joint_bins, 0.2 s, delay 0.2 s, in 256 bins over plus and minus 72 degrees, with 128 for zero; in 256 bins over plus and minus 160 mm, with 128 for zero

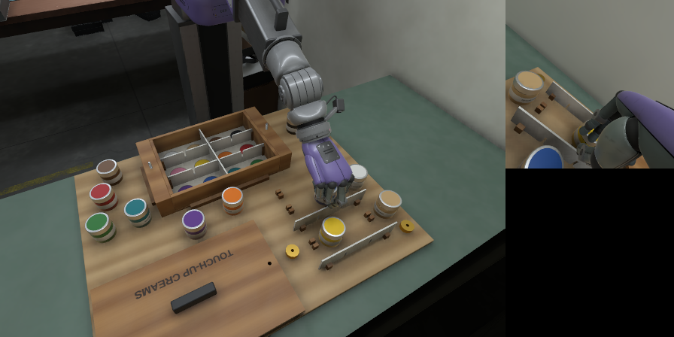R joints 9 79 172 11 -35 -15, 818 -91 887, 13 0 -99, 99 -1 13, 9, tips 15 36 122, 24 60 122, 6 60 123, -9 31 78, -18 32 70. Torso joints 700. Base. Camera 1060 -397 1384, -59 30 -75, 45 89 0

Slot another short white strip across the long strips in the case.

128 125 131 129 131 127 24 128 128 128 128 128 128 128 128 128 128 128 128 128 128 128 128 128 128 128
